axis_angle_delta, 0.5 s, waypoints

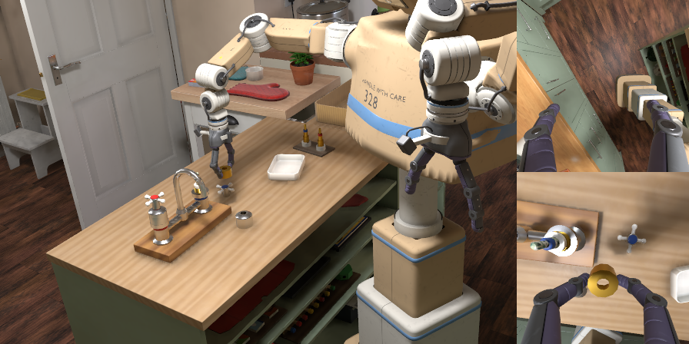R 316 -527 138, 0 0 -100, -85 -53 0, 35, tips 0 -26 145, 0 26 146. L 366 455 483, 2 0 -100, 0 -100 0, 126, tips 0 75 146, 0 -74 147. Base. Camera 1003 1102 1015, -39 -80 -45, -87 49 -10

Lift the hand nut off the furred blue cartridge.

right position: -5.2 0.2 -9.5; rotation: 0.01 0.01 -1.00 36.3; gripper: 1.9; thumb: 0.0 2.6 -1.0; index: 0.0 -4.0 -1.9
left position: 0.0 0.0 0.0; rotation: 0.99 0.17 0.00 0.1
base: 0.0 0.0 0.0
